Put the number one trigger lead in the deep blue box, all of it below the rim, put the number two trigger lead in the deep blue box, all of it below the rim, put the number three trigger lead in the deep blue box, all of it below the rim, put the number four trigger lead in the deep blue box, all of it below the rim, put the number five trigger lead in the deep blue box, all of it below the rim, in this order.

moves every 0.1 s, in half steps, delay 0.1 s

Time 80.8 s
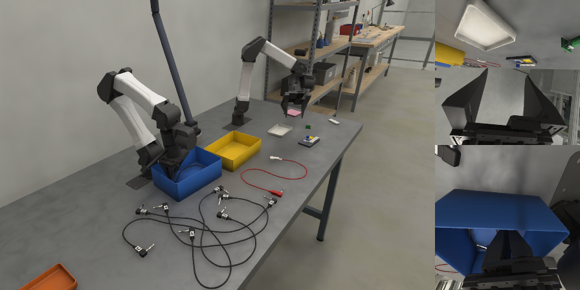C529 R457651456506599514412499548002 L594637566494566425600502493075

hold
hold
hold
hold
hold
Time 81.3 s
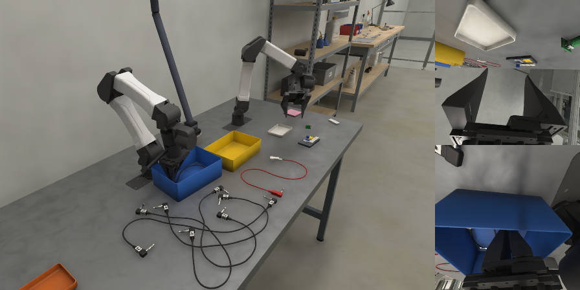C529 R457651455507599514412499548002 L594637566494566425600502493075

hold
hold
hold
hold
hold
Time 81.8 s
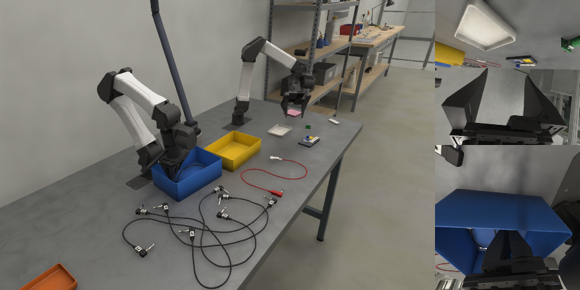C529 R457651455507599513412500548002 L594637566494566425600502493075

hold
hold
hold
hold
hold
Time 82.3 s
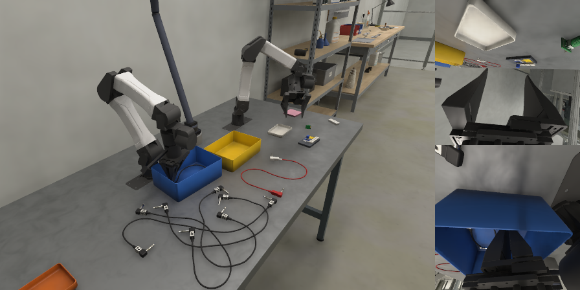C529 R457651455507599513412500548002 L594637566494566425600502493075

hold
hold
hold
hold
hold
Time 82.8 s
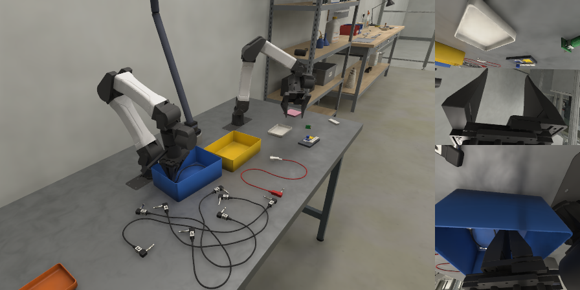C529 R457651455507599513412500548002 L594637566494566425600502493075

hold
hold
hold
hold
hold
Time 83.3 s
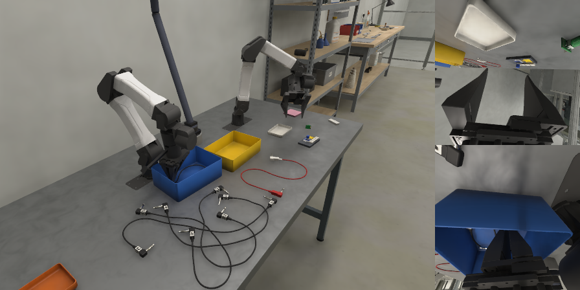C529 R457651455507599513412500548002 L594637566494566425600502493075

hold
R499506496499498501522
hold
hold
hold
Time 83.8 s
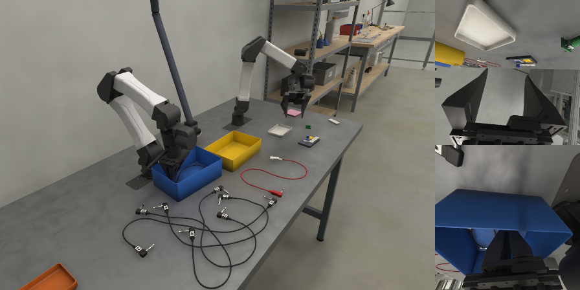C529 R457651455507599513412499548002 L594637566494566425600502493075

hold
hold
R503502500
R511496509500498500500
R526480523503498497500
